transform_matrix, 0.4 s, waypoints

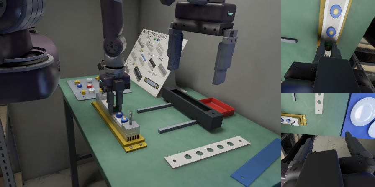R 368 -333 288, 0 1 -100, 28 -96 -1, 94. L 331 3 55, 0 0 -100, -100 -1 0, 21. Base. Camera 81 -643 405, 44 81 -39, 89 -46 5
right matrix: 0.959 0.283 -0.001 0.368 0.283 -0.959 0.006 -0.333 0.001 -0.006 -1.000 0.288; gripper: 0.094
left matrix: 0.011 -1.000 0.002 0.331 -1.000 -0.011 0.002 0.003 -0.002 -0.002 -1.000 0.055; gripper: 0.021
base: 0.000 0.000 0.000

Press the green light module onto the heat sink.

right matrix: 0.960 0.281 0.003 0.369 0.281 -0.960 0.003 -0.333 0.003 -0.002 -1.000 0.288
left matrix: 0.009 -1.000 -0.003 0.330 -1.000 -0.009 -0.002 0.003 0.002 0.003 -1.000 0.044; gripper: 0.000
base: 0.001 0.000 0.000
